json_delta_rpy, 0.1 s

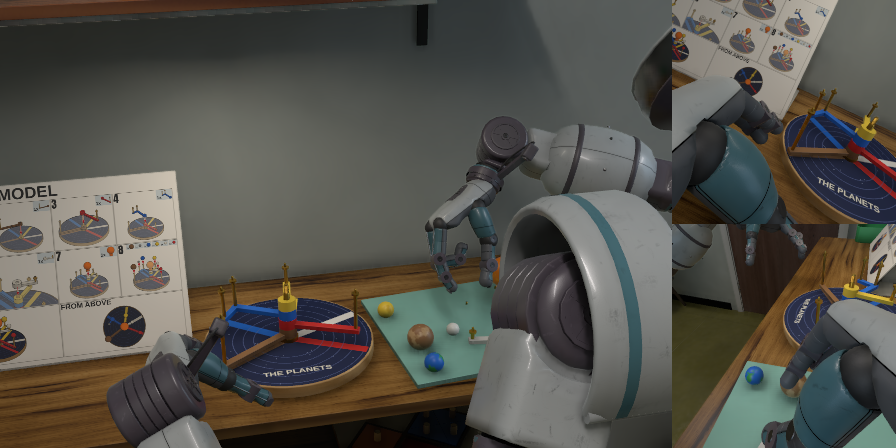R 584 123 115, -54 -3 -84, -7 100 1, 23, tips 21 28 153, 23 88 155, 8 54 92. L 416 534 103, 47 -63 -62, -82 -57 -6, 119, tips 21 14 152, 30 -130 154, 6 -130 154. Base. Camera -573 572 757, 90 -18 -40, -20 -98 -2

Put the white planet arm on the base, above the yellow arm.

{"right": {"position": {"x": -2.8, "y": -13.5, "z": -12.8}, "rotation": {"roll": -0.1, "pitch": -0.6, "yaw": 3.7}}}
